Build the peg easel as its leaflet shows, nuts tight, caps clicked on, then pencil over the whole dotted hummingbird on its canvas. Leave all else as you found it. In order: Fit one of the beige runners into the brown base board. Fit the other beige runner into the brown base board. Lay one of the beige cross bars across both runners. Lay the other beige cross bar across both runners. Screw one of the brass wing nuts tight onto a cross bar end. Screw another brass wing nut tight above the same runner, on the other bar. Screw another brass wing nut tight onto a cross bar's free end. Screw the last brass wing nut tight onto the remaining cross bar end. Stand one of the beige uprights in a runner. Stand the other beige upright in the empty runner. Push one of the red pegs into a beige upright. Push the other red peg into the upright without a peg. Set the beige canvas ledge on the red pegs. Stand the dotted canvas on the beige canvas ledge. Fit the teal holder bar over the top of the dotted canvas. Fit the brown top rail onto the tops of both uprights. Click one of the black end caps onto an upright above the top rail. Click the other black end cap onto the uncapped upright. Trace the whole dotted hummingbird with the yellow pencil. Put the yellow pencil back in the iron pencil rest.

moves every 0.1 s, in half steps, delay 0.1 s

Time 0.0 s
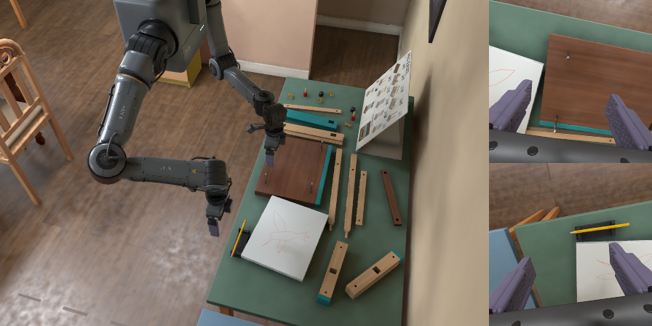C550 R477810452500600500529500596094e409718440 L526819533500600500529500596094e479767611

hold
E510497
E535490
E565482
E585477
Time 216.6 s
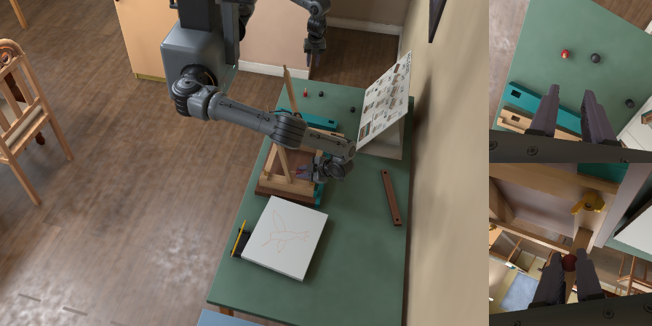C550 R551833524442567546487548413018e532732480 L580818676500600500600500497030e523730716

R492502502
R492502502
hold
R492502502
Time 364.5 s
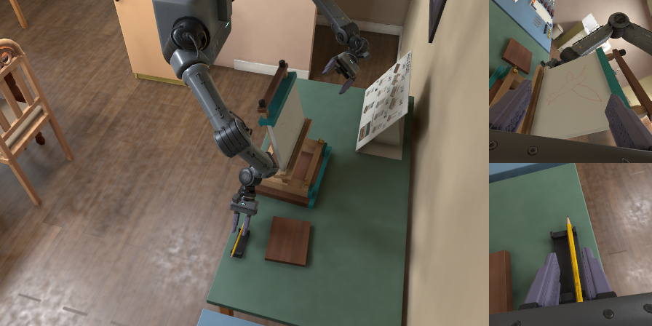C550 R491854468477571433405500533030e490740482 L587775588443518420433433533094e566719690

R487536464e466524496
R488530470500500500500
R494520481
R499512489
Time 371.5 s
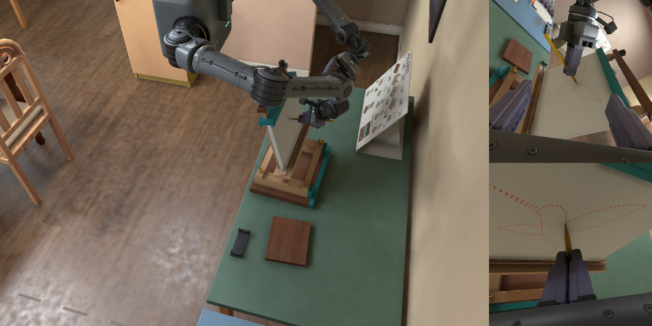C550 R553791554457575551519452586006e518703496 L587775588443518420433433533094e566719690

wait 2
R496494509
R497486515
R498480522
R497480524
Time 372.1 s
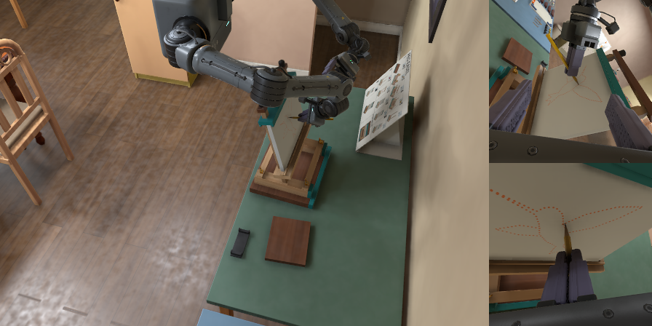C550 R553789555458575551518452586006e518703496 L587775588443518420433433533094e566719690

R497478524
R498478526
R499480528
R501484527e508488507
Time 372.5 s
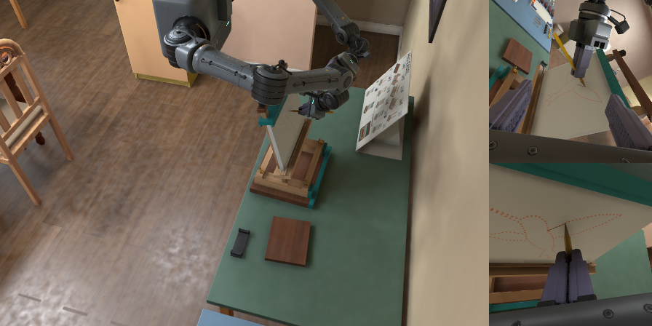C550 R553785559458575551518452586006e518701496 L587775588443518420433433533094e566719690

R501484527e506490511
R502484529
R502486529
R501486527
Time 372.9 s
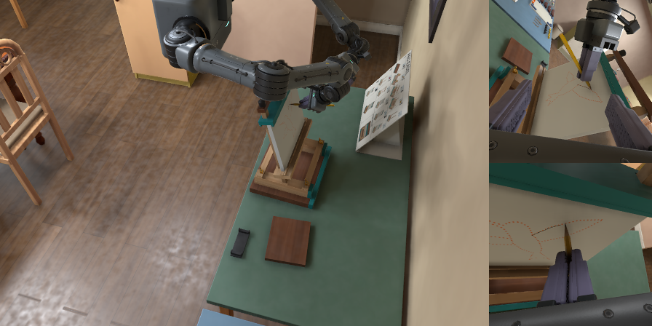C550 R554781565457575551518452586006e520700499 L587775588443518420433433533094e566719690

R502488529
R504492532
R506494531
R506494531
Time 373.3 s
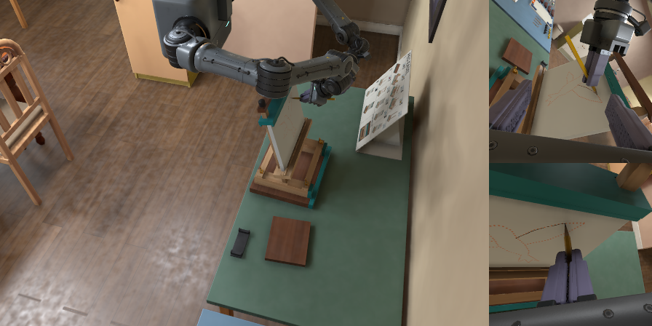C550 R556778571457575551518452586006e522699501 L587775588443518420433433533094e566719690

R504494528
R503496521
hold
R497502504
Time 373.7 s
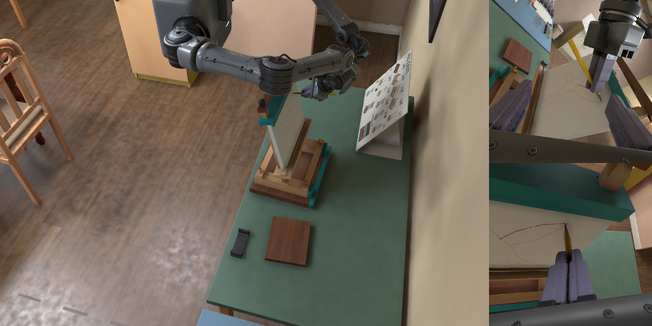C550 R557777576457575551518452586006e524699504 L587775588443518420433433533094e566719690

R497508499
R497514495
R496520489
R497524486500500500500
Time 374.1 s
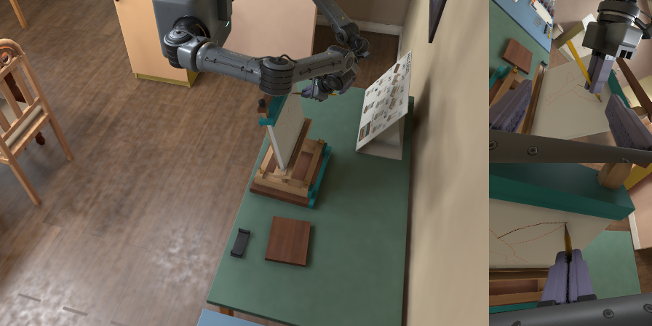C550 R557778575457574551519452586006e524700504 L587775588443518420433433533094e566719690

R498524488
R498524488
R496526484
R494526481
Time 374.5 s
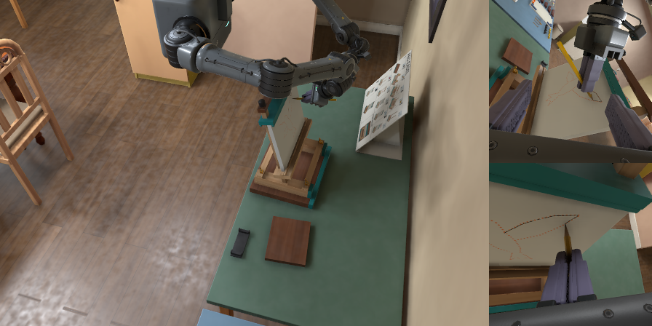C550 R558782573457574552519452585006e523702504 L587775588443518420433433533094e566719690

R495526478
R495526478
R495526478e498502496
R493526479
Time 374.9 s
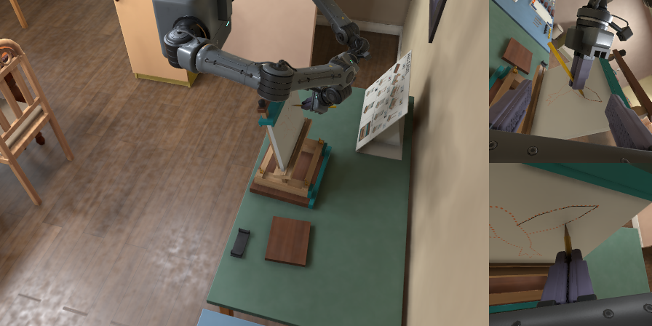C550 R557787568458574552519452585006e523704503 L587775588443518420433433533094e566719690

R493522479
R491518480
R490516478
R489516476
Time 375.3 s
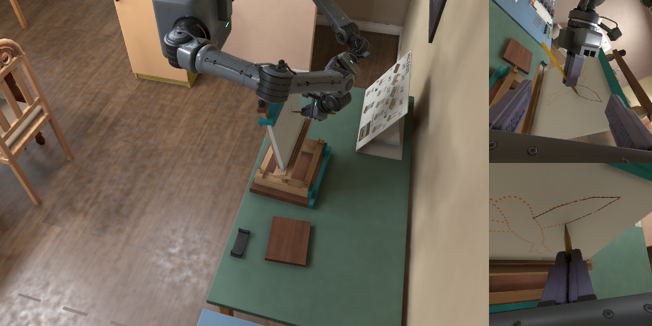C550 R557791564458574552519451585006e522705501 L587775588443518420433433533094e566719690

R489516476
R490516478
R492516481
R492512486
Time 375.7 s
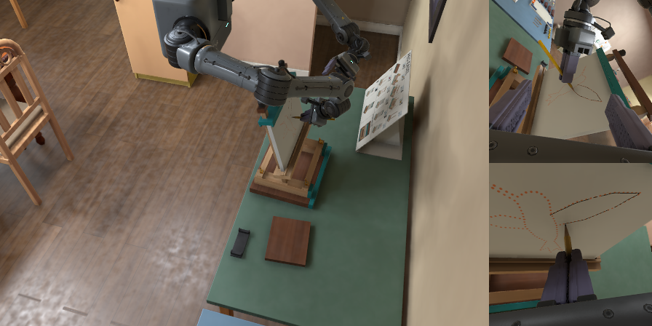C550 R556794559458574552519452585006e521706499 L587775588443518420433433533094e566719690

R493508492
R495506498
R497510504
R501516506
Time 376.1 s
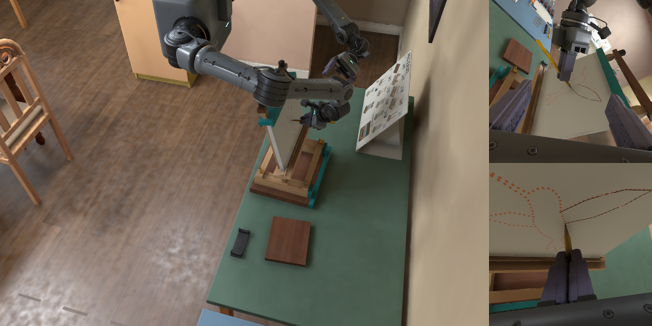C550 R555795557458574552519452585006e520706499 L587775588443518420433433533094e566719690

R504520507
R504524507
R504524507
R504524507
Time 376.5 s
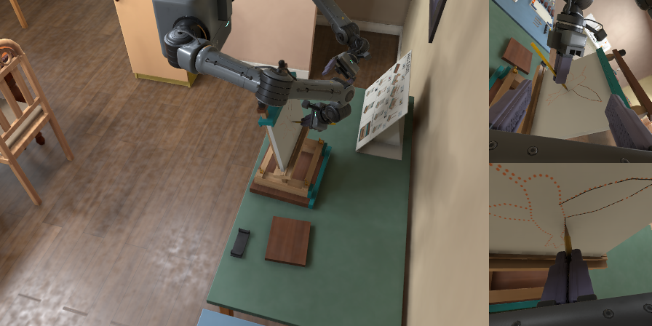C550 R557799558457574551519452586006e522708502 L587775588443518420433433533094e566719690

R502526504
R503528501
R502526499
R501522502
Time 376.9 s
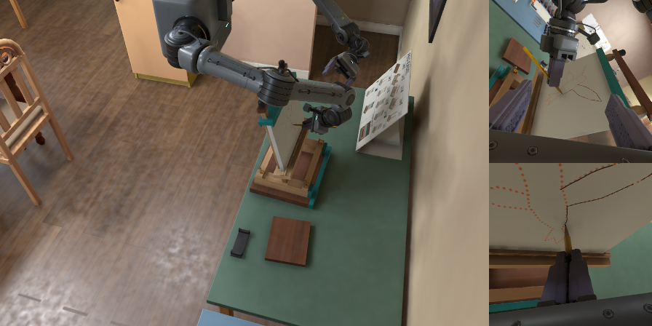C550 R558803558457574552519452585006e524711505 L587775588443518420433433533094e566719690

R503522505
R505522513
R507524517
R507526517
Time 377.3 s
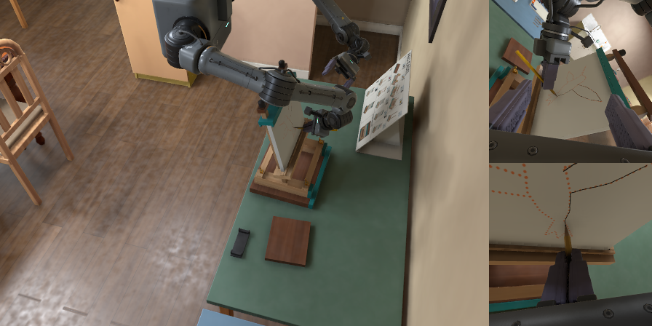C550 R560807559457574551519452586006e525714508 L587775588443518420433433533094e566719690

R508526519
R508526519
R506524515
R504520511
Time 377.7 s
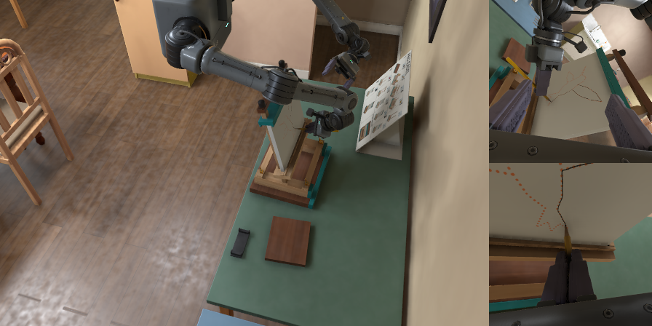C550 R562812561457574551519452586006e528717514 L587775588443518420433433533094e566719690

hold
R495504503
R491498496
R487494489
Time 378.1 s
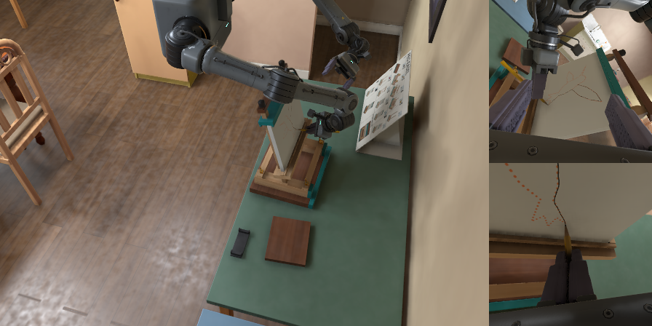C550 R563814563458575551519452586006e528719516 L587775588443518420433433533094e566719690

R485490485
R485492485
R489496492
hold
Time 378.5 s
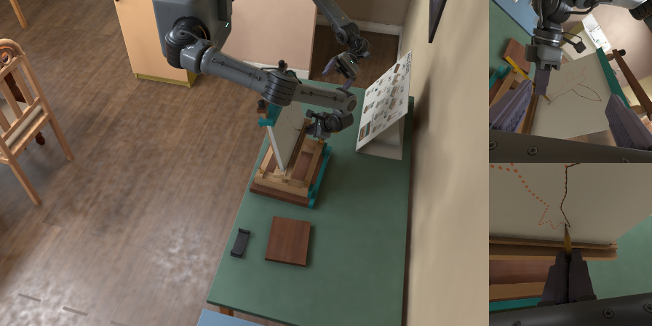C550 R562812560458575551519452586006e527717512 L587775588443518420433433533094e566719690

hold
R493502499
hold
R494508497
R495514496
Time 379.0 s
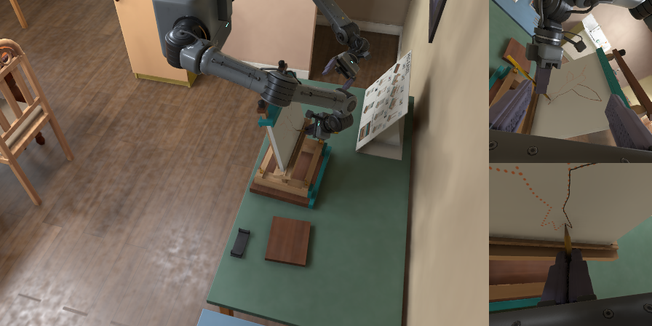C550 R562812560458575552519452585006e526717511 L587775588443518420433433533094e566719690

R497518495
R496522493
R496520493
R495516496e503502505
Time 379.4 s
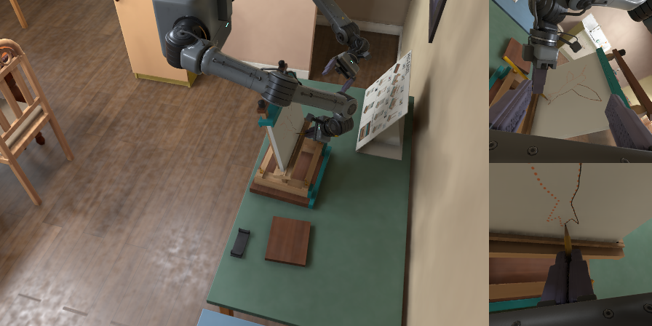C550 R562815558458574552519452585006e527719513 L587775588443518420433433533094e566719690

Re501498502
hold
R493498499
R490492499
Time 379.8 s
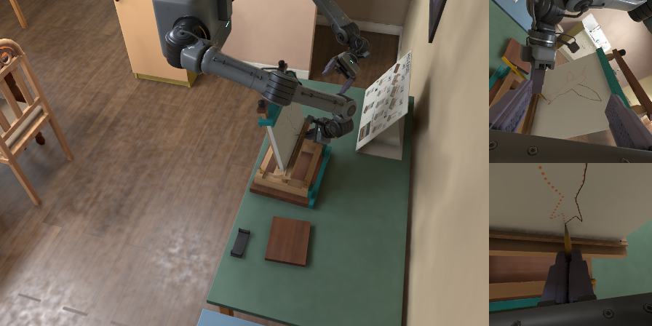C550 R562816557458575551519452586006e527719514 L587775588443518420433433533094e566719690

R486486496
R486482496
R486484496
R489488497
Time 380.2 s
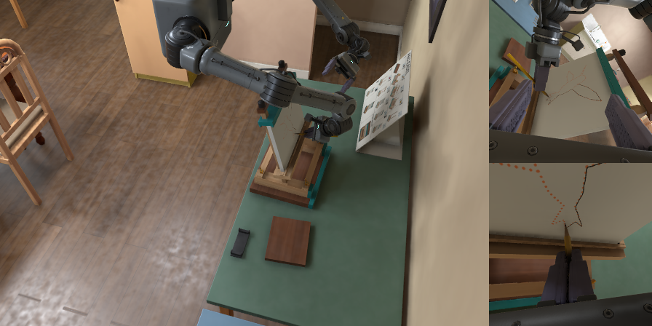C550 R561813556458575551519452586006e526717510 L587775588443518420433433533094e566719690

hold
R493500499
R494506497
R493510492
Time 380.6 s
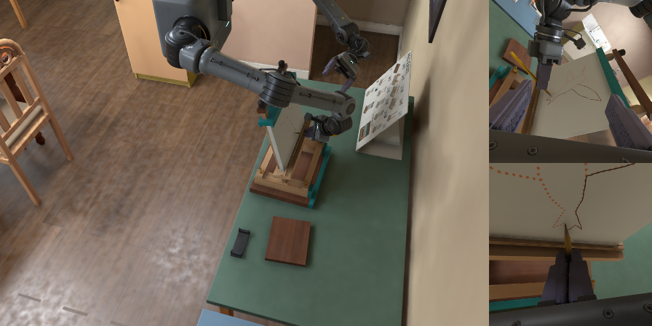C550 R560812556458575552519452585006e525716509 L587775588443518420433433533094e566719690

R492514490
R493516488
R493514488
R493512492
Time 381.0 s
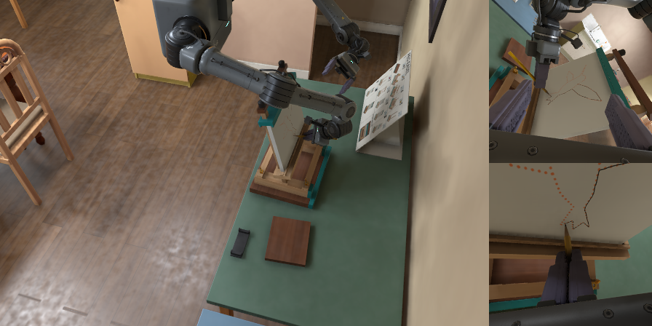C550 R560814553458574552519452585006e525717509 L587775588443518420433433533094e566719690

hold
R494502501
R492496502
R491488505
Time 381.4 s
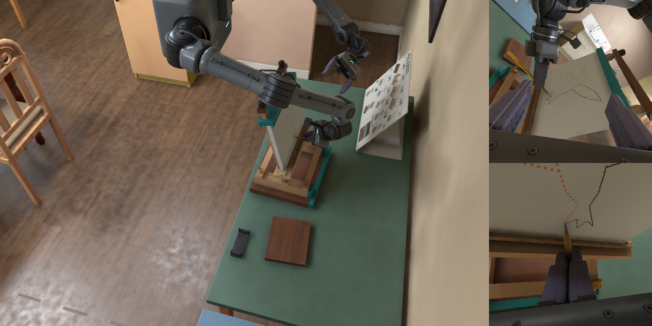C550 R560815553458575551519452586006e525717509 L587775588443518420433433533094e566719690

R490480508
R489476508
R489474508
R489476508
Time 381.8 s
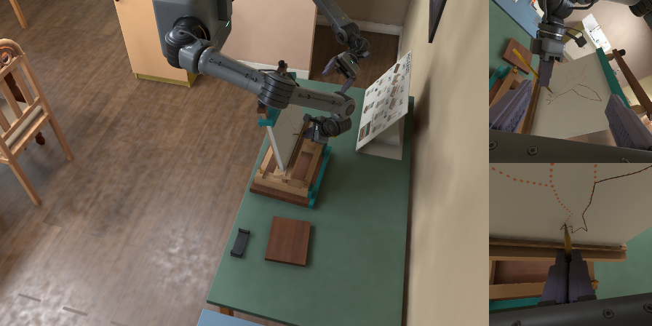C550 R559810553458575551518452586006e524715506 L587775588443518420433433533094e566719690

R490480508
R492484507
R493490504
R494496501
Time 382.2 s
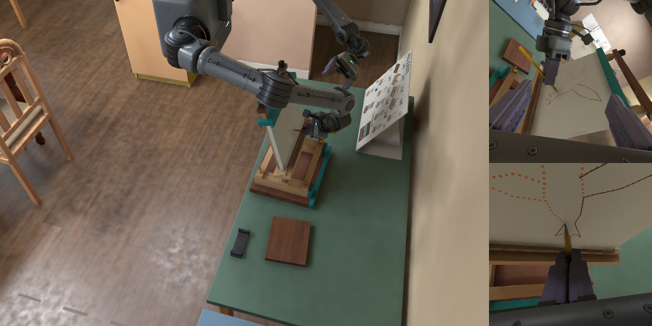C550 R558806554458575551519452586006e523712504 L587775588443518420433433533094e566719690

R491496496
R487494489
R484490484
R482488480
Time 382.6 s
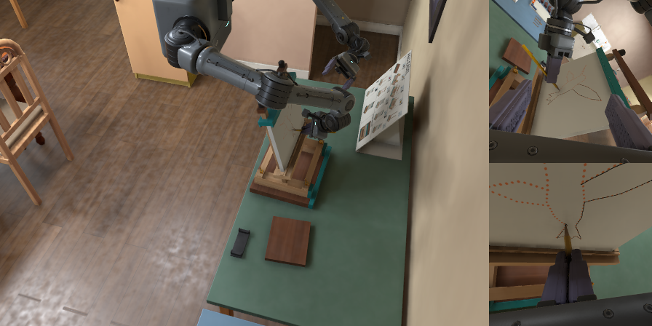C550 R557805553458575551519452586006e522712502 L587775588443518420433433533094e566719690

R483486482e493480483
R482484485
R482480487
R482476487
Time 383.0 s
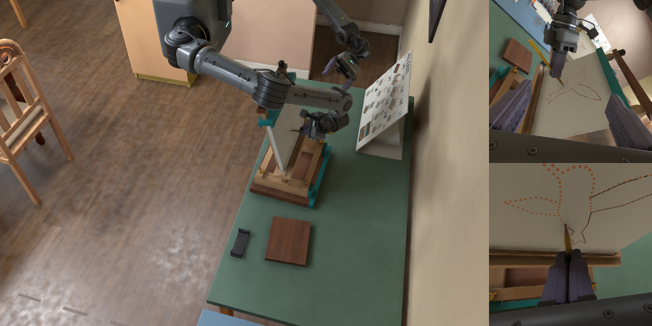C550 R555802549458575551519452586006e520708498 L587775588443518420433433533094e566719690

R484480488
R487486493
R490486499
R489482501
